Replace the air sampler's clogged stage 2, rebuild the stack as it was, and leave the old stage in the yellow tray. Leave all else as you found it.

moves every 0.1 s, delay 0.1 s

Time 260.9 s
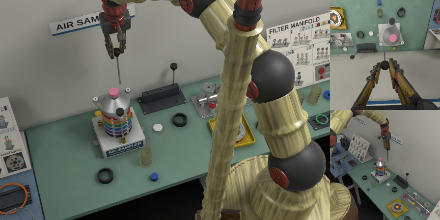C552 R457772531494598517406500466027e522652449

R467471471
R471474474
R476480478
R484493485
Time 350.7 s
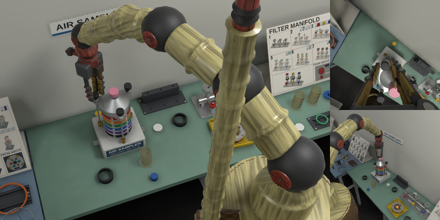C552 R437811516500600500548500588034e502682455

R501498499501443500500
R501497499501442500500
R502497499500442500500
R502497498500442500500
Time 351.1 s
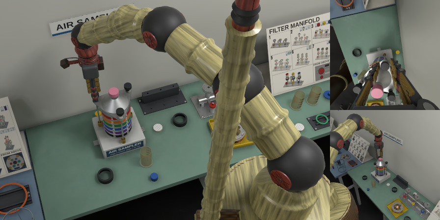C552 R437811516500600501470500595034e502682455

R502498499500442500500
R501498499500442500500
R501498499500443500500
R501498498501443500500
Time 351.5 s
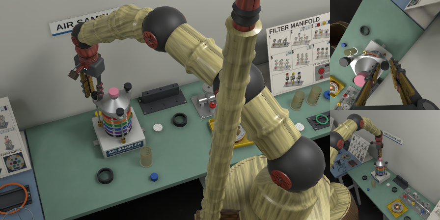C552 R437811516500600500409500541034e502682455

R502497498501442500500
R502498498500442500500
R502498499500442500500
R501499499500442500500
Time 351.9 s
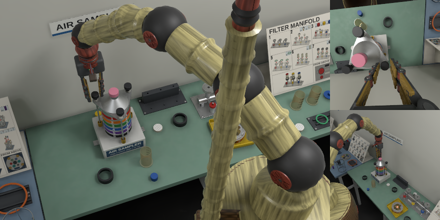C552 R437811515500600500408500461034e503682455

R501498499501442500500
R501498499501442500500
R501497499501442500500
R502497499501442500500
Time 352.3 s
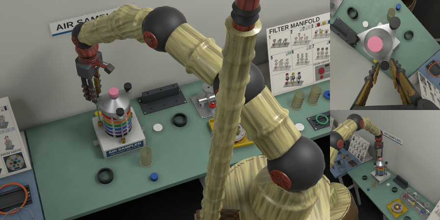C552 R437811516500600500468500405034e503682455

R502498498501443500500
R501498499500443500500
R501498499500442499500
R501497499501442500500
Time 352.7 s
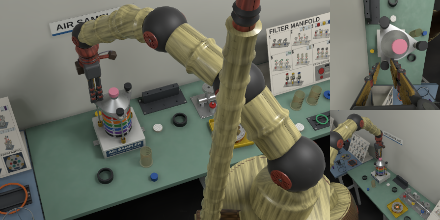C552 R437811516500600500557500418034e502683455

R501497498501442500500
R502497498501442500500
R502498498500442500500
R501498499500442500500
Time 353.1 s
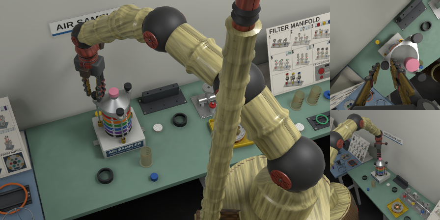C552 R437811516500600500597500477034e503682455

R501498499500442500500
R501498499501446500500
R502498499501466500500
R502497498500487500500
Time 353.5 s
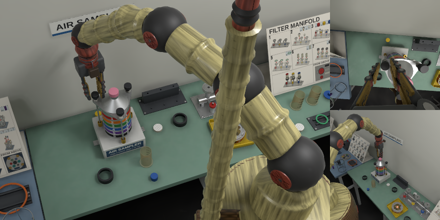C552 R437811516500600500585500552034e503682455

hold
R501498499500500500484
hold
hold
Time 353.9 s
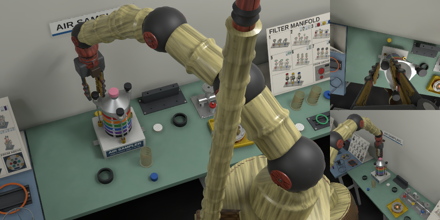C552 R437811516500600500583500556034e503682455

Re496504504
hold
hold
hold
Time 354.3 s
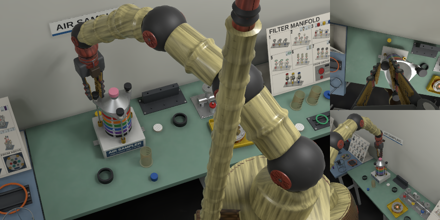C552 R437811516500600500583500556027e502682455

hold
R501497498500504500500
R501497498500523500500
R501497498500544501500
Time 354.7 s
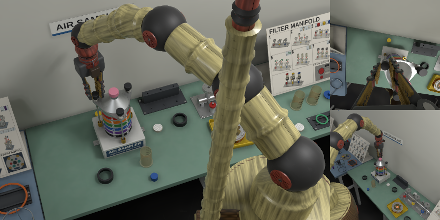C552 R437811516500600500586500551026e502682455

R502497498500555501500
R501497498500557500500
R501497498500557501500
R501497498500557501500
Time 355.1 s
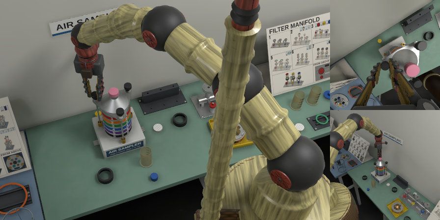C552 R437811516500600501597500477026e502682455

R501498498499557501500
R501498498499557501500
R501498498500557501500
R501498498500557501500
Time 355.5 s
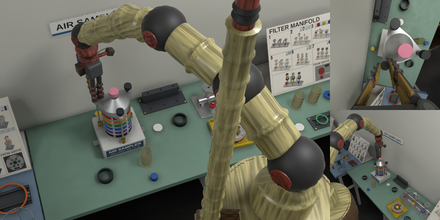C552 R437811516500600500549500413026e502682455

R501498498500557501500
R501498498500557501500
R501498498500557501500
R501498498500557501500
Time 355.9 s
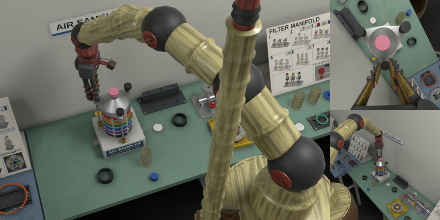C552 R437811516500600500470501405026e502682455

R501498498500558501500
R501498498500558501500
R501498498500557501500
R501498498500557501500
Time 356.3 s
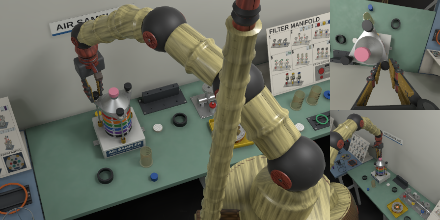C552 R437811516501600500409501458026e502682455

R501498498500557501500
R501498498500557501500
R501498498500557501500
R501498499500557501500
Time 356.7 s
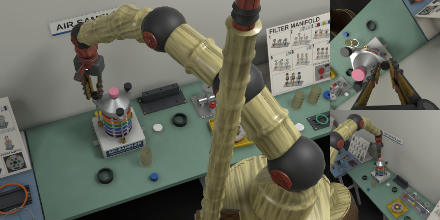C552 R437811516501600500407501537026e502683455

R501498499500557501500
R501498499500558501500
R501498499501559501500
R501498498500555501500
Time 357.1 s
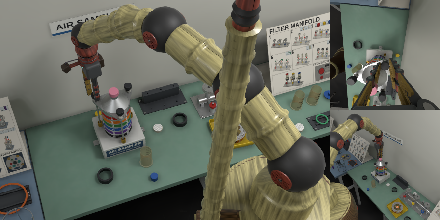C552 R437811516500600500463500593027e502683455

R501498499500536500500
hold
hold
hold
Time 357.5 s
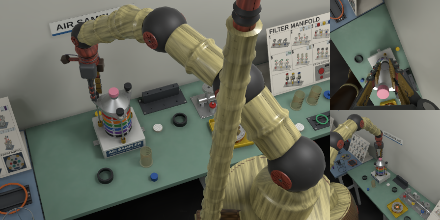C552 R437811516500600500504500600026e502683455

R501498499500501501516
hold
hold
hold
hold
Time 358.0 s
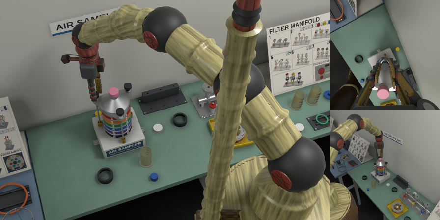C552 R437811516500600500504500600030e502683455

hold
R502497498
hold
hold
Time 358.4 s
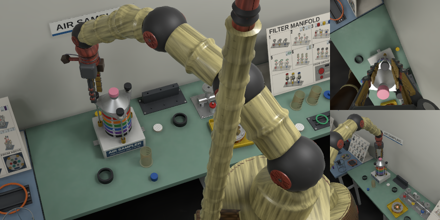C552 R437811516500600500505500600042e503682455

hold
R501489499
R502478498
R503466497501498500500
R507462494500495500500
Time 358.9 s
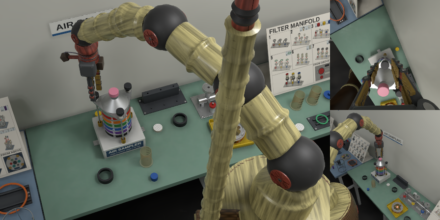C552 R437807516500600500505500600042e503680454

R510464491500490500500
R514473488500486499500
R516481486500483499500
R516485486500481500500
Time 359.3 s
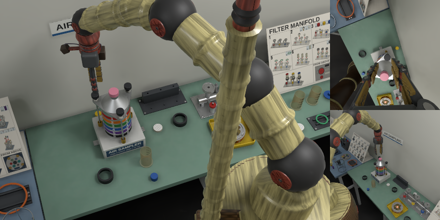C552 R441794513500600500492499600042e507668450

R517487486500481500500
R518487485500481499500
R518487486500482499500
R517487485500482500500
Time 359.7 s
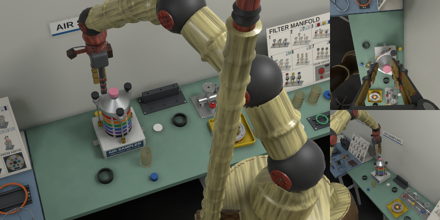C552 R447789507500600501465499594042e512659446

R518490485499481500500
R517491485499481500500
R517495486500482499500
R517500486500482499500
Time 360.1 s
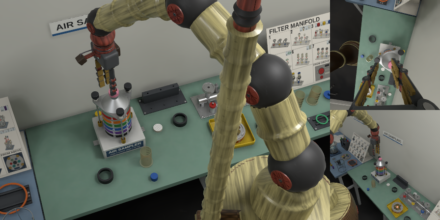C552 R454785501499600500441499581042e517652442

R515509487500484499500
R513516489500486500500
R509530492500491500500
R506540495500495500500
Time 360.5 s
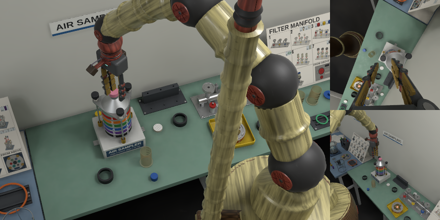C552 R460789497500600500424500565042e519650441

R503542497
R502535499
R501524499
R502515498
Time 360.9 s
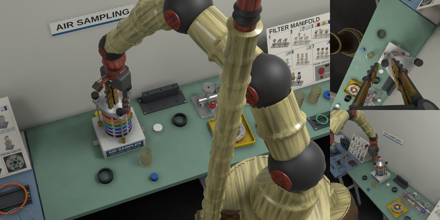C552 R461806496500600500421500561042e514659445

R502505498
hold
R501498499
hold
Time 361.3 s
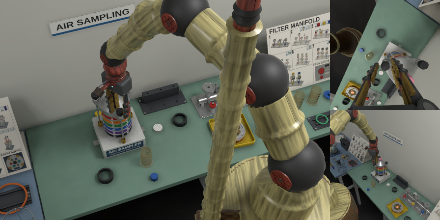C552 R461810496500600500421500561042e513662446

hold
hold
R501498499500478500500
R501498499500456500500
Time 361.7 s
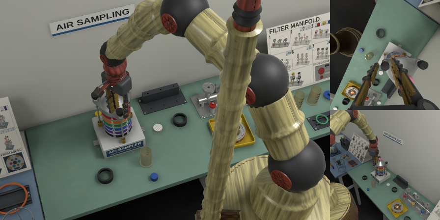C552 R461810496500600500421500561042e513662446

R502498499500445500500
R502498499500445500500
R501498499501445500500
R501498499501445500500
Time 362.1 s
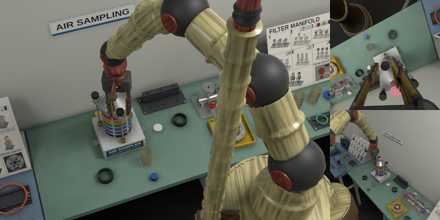C552 R461810496500600500400500496042e513662446

R501498498500444500500
R501498499500448500500
R501498499500467500500
R501498499501487500500
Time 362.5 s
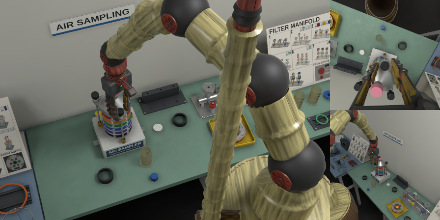C552 R461810496500600500432500427042e513662446

hold
R501498499500500500476
hold
hold
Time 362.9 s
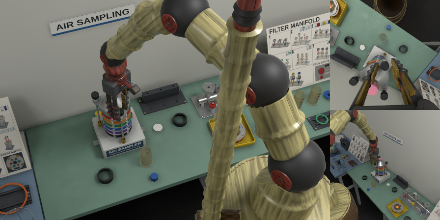C552 R461810496500600500441500419042e513662446

hold
hold
hold
hold
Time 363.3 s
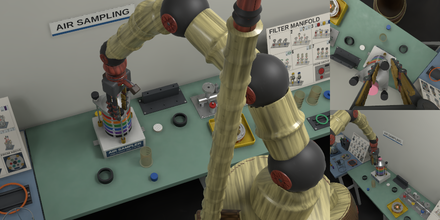C552 R461810496500600500441500419035e513662446

hold
hold
hold
R501498498500504500500
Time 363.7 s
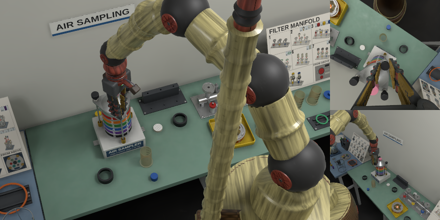C552 R461810496500600500441500419026e513662446

R501498498500521500500
R501498498500541500500
R501498498500551500500
R501498498500553501500
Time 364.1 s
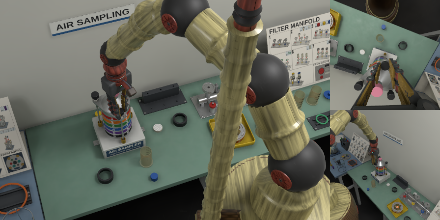C552 R461810496500600500415500447026e513662446

R501498498500554501500
R501498498500554500500
R501498498499554501500
R501498498500554501500
